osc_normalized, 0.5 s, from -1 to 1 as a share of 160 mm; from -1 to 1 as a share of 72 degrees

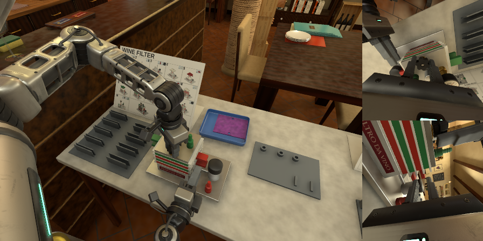R 426 80 96, 86 51 0, 1 0 100, 21. L 390 167 152, 0 0 -100, 4 100 0, 31. Base. Camera 192 -179 662, 40 59 -70, 82 -57 -1

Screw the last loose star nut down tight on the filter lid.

[0.000, 0.000, 0.000, 0.000, 0.000, 0.000, 0.61, 0.001, 0.003, -0.001, -0.002, 0.006, -0.664, 1.00, 0.000, 0.000, 0.000]
